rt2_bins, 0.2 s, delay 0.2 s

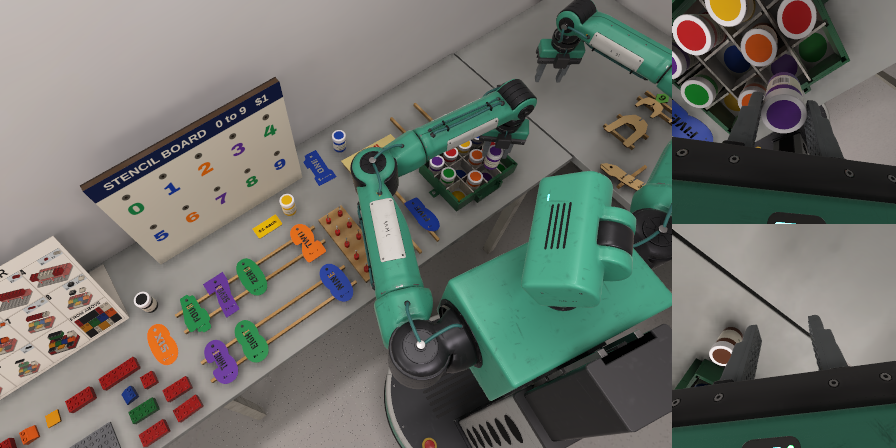R 625 -509 140, 0 0 -100, -50 -86 0, 47. L 476 -232 138, 0 -1 -100, -58 -82 1, 41. Base. Camera -45 404 1221, 43 -14 -89, -42 -90 -7

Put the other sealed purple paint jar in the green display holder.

0 128 128 128 128 128 128 145 128 128 104 128 128 128 175 128 128 128
